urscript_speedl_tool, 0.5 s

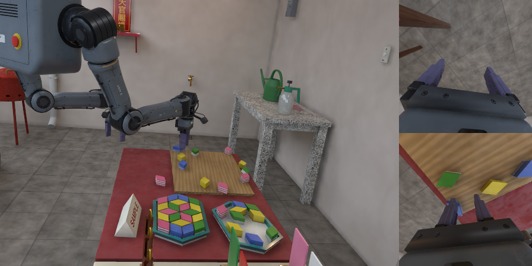R -17 517 1461, 0 100 0, -23 0 -97, 40. L -374 577 1644, 0 100 0, -83 0 56, 94. Base. Camera 1340, 3 30 95, 99 -11 0

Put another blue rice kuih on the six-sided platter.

speedl(in_tool([-0.051, -0.072, 0.001, 0.00, 0.00, 0.00]), a=5) # right
rq_move(146) # right
speedl(in_tool([0.000, 0.000, 0.000, 0.00, 0.00, 0.00]), a=5) # left
rq_move(0) # left
set_base([0.000, 0.000, 0.000])
